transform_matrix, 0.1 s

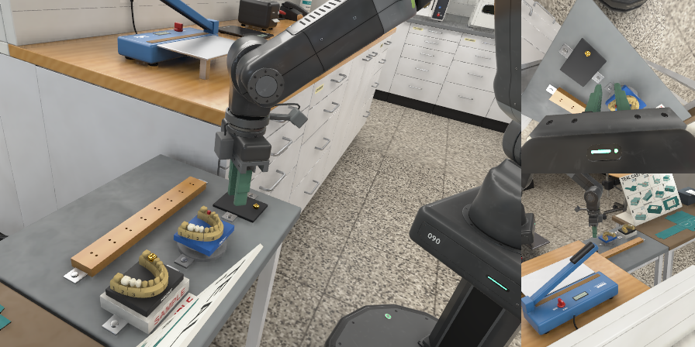R 520 -264 72, 0 0 -100, 18 98 0, 23. Camera 826 195 429, -53 -69 -49, -83 53 14
matrix: -0.984 0.177 0.002 0.520 0.177 0.984 0.003 -0.264 -0.001 0.004 -1.000 0.072; gripper: 0.023

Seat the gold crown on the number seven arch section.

matrix: -0.997 -0.075 0.000 0.480 -0.075 0.997 0.005 -0.280 0.000 0.005 -1.000 0.051
